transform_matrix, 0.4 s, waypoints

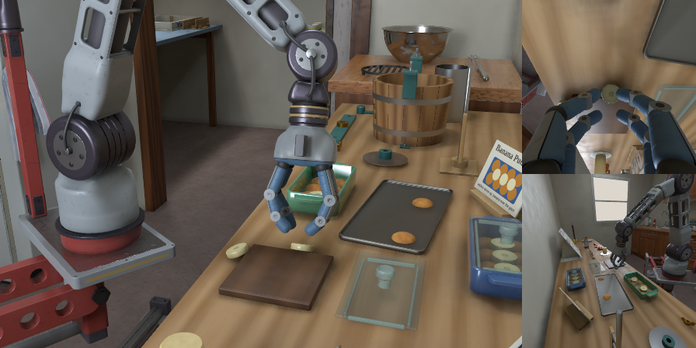R 470 -437 49, -24 -18 -95, 60 -80 0, 20, tips 19 -18 147, 18 18 146, -18 18 147, -18 -19 147. Base. Camera -67 -1044 422, 57 75 -34, 79 -61 -1
matrix: 0.767 0.597 -0.236 0.470 0.569 -0.803 -0.180 -0.437 -0.297 0.004 -0.955 0.049; gripper: 0.020; thumb: 0.019 -0.018 0.147; index: 0.018 0.018 0.146; middle: -0.018 0.018 0.147; ring: -0.018 -0.019 0.147
base: 0.000 0.000 0.000

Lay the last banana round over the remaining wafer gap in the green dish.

matrix: 0.784 0.563 -0.262 0.472 0.531 -0.827 -0.188 -0.438 -0.322 0.008 -0.947 0.042; gripper: 0.028; thumb: 0.019 -0.023 0.147; index: 0.018 0.023 0.147; middle: -0.018 0.023 0.147; ring: -0.018 -0.023 0.147
